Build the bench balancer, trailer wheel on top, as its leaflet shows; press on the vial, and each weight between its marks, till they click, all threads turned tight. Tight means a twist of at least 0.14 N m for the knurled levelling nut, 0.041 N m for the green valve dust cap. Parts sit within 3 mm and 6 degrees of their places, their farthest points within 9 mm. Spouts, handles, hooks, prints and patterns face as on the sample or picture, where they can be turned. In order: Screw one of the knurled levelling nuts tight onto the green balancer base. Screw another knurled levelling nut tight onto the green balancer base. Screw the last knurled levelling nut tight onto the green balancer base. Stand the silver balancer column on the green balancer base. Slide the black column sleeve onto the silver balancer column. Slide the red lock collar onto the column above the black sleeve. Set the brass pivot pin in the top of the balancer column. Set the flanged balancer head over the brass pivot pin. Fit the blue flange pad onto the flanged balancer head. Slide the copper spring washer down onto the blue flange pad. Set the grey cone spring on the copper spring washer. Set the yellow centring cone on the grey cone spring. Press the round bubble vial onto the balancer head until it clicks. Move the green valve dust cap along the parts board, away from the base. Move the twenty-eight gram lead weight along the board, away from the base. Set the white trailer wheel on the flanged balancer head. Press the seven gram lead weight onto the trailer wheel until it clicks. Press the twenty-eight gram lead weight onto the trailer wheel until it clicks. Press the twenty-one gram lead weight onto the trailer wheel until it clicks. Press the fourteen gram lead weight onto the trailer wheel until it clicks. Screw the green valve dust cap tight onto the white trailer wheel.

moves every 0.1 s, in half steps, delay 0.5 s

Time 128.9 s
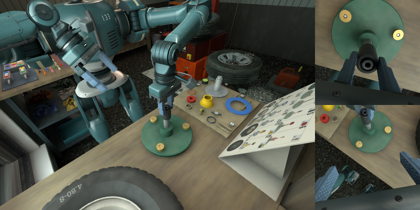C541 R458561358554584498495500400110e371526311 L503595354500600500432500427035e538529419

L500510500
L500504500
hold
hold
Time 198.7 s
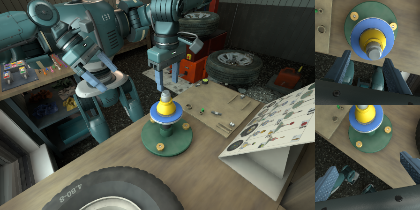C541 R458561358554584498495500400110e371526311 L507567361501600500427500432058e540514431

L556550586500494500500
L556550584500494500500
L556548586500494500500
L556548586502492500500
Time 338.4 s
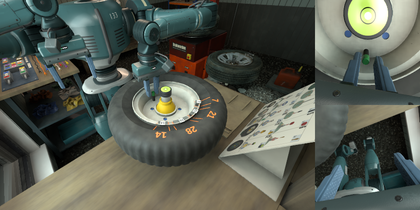C541 R431561358500600499417500444091e368522322 L490583367501600500414501449024e544531419

L533436527500516500500
L554450543500524500500
L571470558500532500500e537496581
L581484565502538500500e537504591
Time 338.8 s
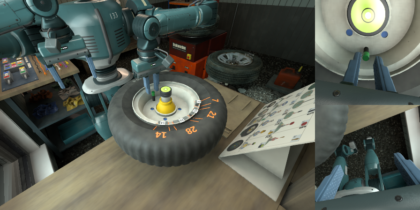C541 R431561358500600499417500444091e368522322 L490577367501600500414500449024e543527420

L583488568502540500500
L583490566500538500500
L569492557500532500500
L550494542502524498500
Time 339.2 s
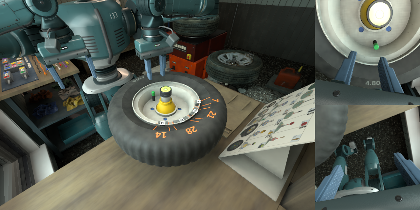C541 R431561358500600499417500444091e368522322 L498565374501600499408500461049e549524431

L528496521502514498500
hold
hold
hold
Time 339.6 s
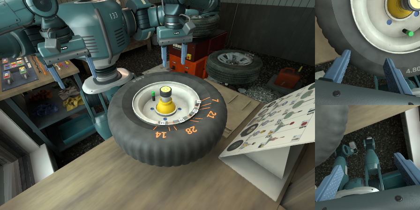C541 R431561358500600499417500444091e367522322 L515563388500600499401500487060e555527451

hold
hold
hold
hold
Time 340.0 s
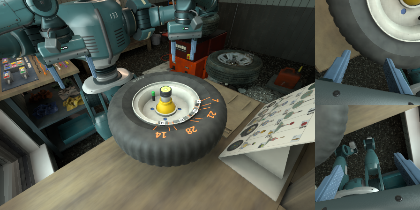C541 R431561358500600499417500444091e368522322 L520562392501600499400501496060e555528455

hold
hold
hold
hold
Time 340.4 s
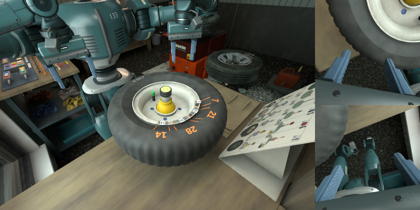C541 R431561358500600499417500444091e368522322 L520562392501600499400501496060e555528455

hold
hold
hold
hold
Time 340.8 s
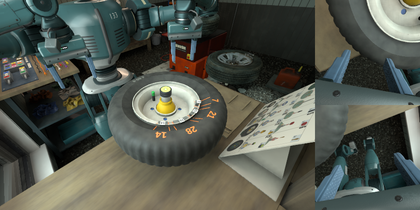C541 R431561358500600499417500444091e368522322 L520562391501600499400501496060e555528455

done
